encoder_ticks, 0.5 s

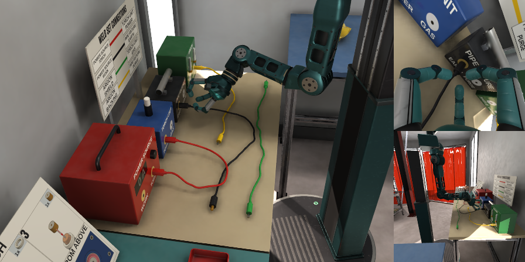R joints 40 -4 103 48 -85 24, 476 -161 77, 80 -21 -56, -2 -94 34, 30, tips 0 -24 135, 20 11 136, -20 12 135. Torso joints 789. Base. Camera 543 1099 943, -5 -78 -62, -99 10 -5
2508,2003,3223,2595,1078,2321,30,0,-24,135,20,11,136,-20,12,135,789,0,0,2048

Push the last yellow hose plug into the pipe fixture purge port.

2530,2027,3293,2737,864,2676,34,0,-25,136,21,12,136,-22,13,136,789,0,0,2048
